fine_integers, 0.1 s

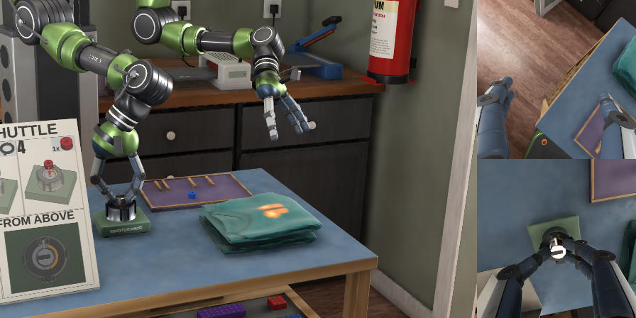R 593 -164 935, 2 5 -100, 36 93 5, 16, tips 0 -16 146, 12 17 147, -12 17 147. L 545 320 984, 53 11 -84, 36 -93 10, 126, tips 0 75 145, 12 -74 147, -12 -74 147. Base. Camera 1860 -840 1497, -75 58 -32, 60 80 3
59252,-16393,93451,5663,30797,789,1626,0,-1628,14575,1152,1703,14690,-1151,1713,14656,54532,32030,98364,-29490,-6006,-8806,12610,0,7519,14543,1152,-7408,14653,-1151,-7408,14653,0,0,0

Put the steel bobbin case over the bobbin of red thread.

59231,-16405,93404,5666,30804,792,1920,0,-1828,14575,1152,1903,14690,-1152,1913,14656,54537,32032,98357,-29496,-6010,-8799,12610,0,7520,14542,1152,-7410,14652,-1152,-7410,14652,-3,-3,-1
